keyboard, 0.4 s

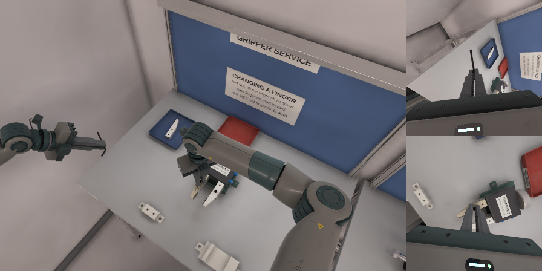R -17 829 399, 0 100 0, 91 0 42, 9. L -372 772 512, 60 71 38, 60 -71 38, 5. Base. Camera 906, -1 81 58, 100 1 0

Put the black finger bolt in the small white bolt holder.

R> d1 q48 x9 L> x5
